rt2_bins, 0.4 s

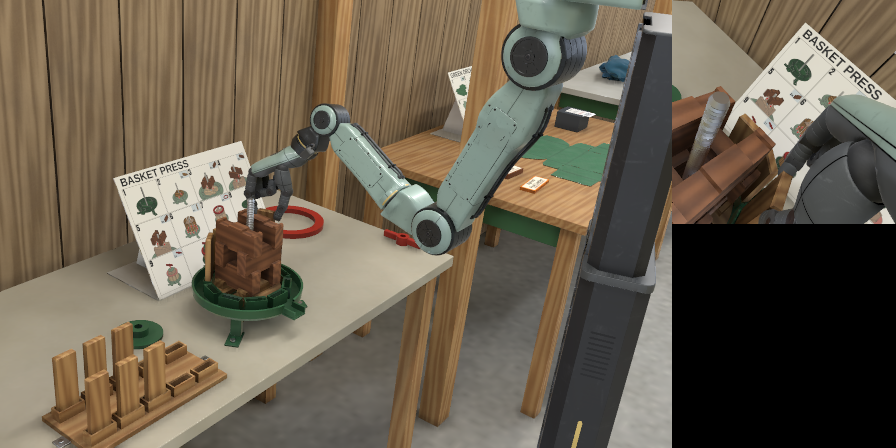R 633 -97 223, -1 9 -100, 100 3 0, 20, tips 19 29 149, 20 83 150, 8 54 76, -14 52 67. Base. Camera -31 1373 930, 29 -86 -41, -93 -35 8

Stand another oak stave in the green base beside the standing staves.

0 129 128 123 128 128 128 244 128 128 128 128 128 128 128 128 128 128 128 128 128 128 128
